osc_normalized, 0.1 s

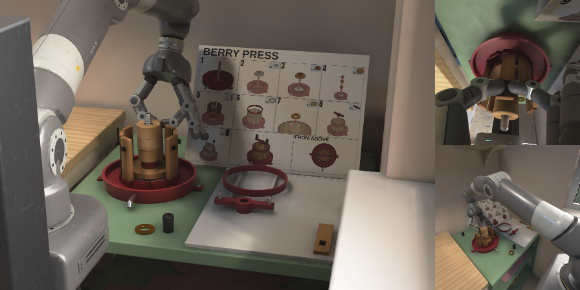R 696 -1 118, -38 6 -92, -2 -100 -6, 4, tips 0 -16 158, 30 103 173, 0 11 160, -30 99 175. Base. Camera -818 -510 683, 91 22 -36, 24 -97 1

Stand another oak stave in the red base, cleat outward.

[0.004, 0.000, -0.016, 0.000, 0.000, 0.000, 1.00, 0.000, 0.000, 0.000, 0.000, 0.000, 0.000, 0.000, 0.000, 0.000, 0.000, 0.000, 0.000, 0.000, 0.000, 0.000]
